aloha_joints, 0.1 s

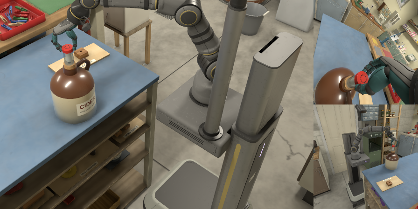R joints -55 21 -15 69 3 58 1, 436 371 302, -3 -6 -100, 77 64 -6, 32, tips 13 14 104, 18 58 105, 4 58 105. Torso joints 553. Base. Camera -471 1034 1099, 43 -57 -70, -77 -64 5
[-0.967, 0.367, -0.270, 1.197, 0.061, 1.007, 0.022, 0.40, 0.013, 0.014, 0.104, 0.018, 0.058, 0.105, 0.004, 0.058, 0.105, 0.553, 0.000, 0.000, 0.000]

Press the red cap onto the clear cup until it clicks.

[-0.989, 0.296, -0.274, 1.325, 0.040, 0.871, 0.036, 0.21, 0.015, 0.037, 0.098, 0.017, 0.044, 0.101, 0.005, 0.049, 0.101, 0.553, 0.000, 0.000, 0.000]
